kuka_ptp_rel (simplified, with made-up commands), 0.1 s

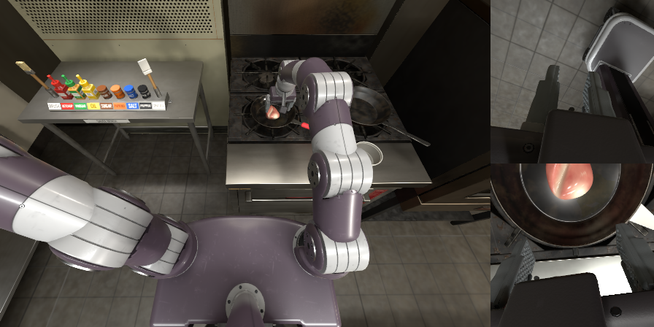R joints -5 47 12 62 0 43 0, 644 -141 1080, 26 2 -97, 9 -100 0, 86. L joints 69 3 33 116 1 28 -55, 170 456 1073, 0 0 -100, 26 -97 0, 27. Torso joints 830. Base. Head 0 60. Camera 17 1 1689, 49 0 -87, 0 -100 0

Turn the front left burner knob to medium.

R: PTP_REL {A1 0.06, A2 0.64, A3 -0.26, A4 -0.66, A5 0.06, A6 0.38, A7 -0.10}
L: PTP_REL {A1 -0.44, A2 0.09, A3 -0.01, A4 -0.10, A5 -0.21, A6 0.03, A7 0.62}
SET_base({forward -26.8, left -0.8, turn_left 0.06})
